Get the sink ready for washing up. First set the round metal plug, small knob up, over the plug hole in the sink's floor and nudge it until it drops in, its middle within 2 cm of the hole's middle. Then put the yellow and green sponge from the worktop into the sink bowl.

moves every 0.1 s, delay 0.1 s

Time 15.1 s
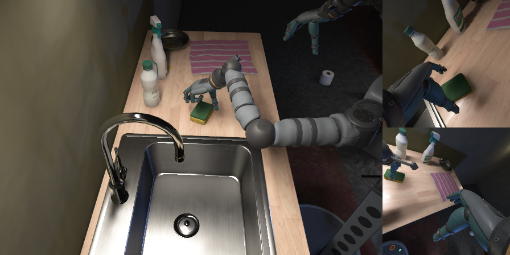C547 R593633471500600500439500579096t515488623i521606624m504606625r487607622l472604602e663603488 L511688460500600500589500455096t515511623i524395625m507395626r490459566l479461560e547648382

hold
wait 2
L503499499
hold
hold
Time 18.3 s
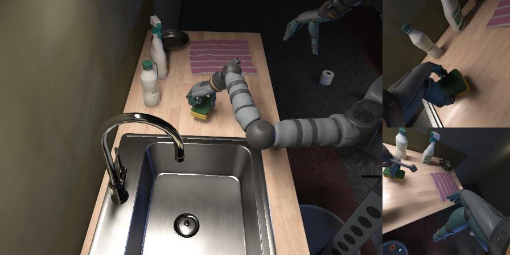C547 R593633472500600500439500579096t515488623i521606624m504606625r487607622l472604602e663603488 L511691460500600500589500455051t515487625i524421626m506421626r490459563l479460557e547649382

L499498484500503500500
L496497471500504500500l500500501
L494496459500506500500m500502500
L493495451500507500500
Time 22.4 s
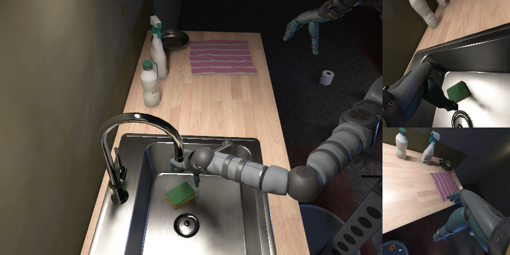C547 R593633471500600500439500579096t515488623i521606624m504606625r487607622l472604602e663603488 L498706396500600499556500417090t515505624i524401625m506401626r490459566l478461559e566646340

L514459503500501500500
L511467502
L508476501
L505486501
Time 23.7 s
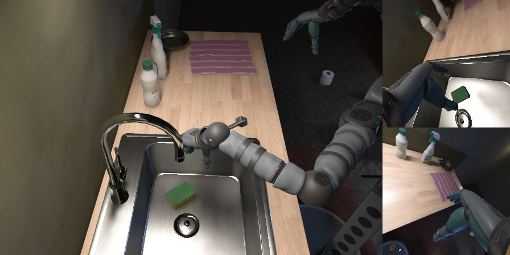C547 R593633471500600500439500579096t515488623i521606624m504606625r487607622l472604602e663603488 L504687397500600499555500417090t515505624i524401625m506401626r490459566l478461559e569645337

done
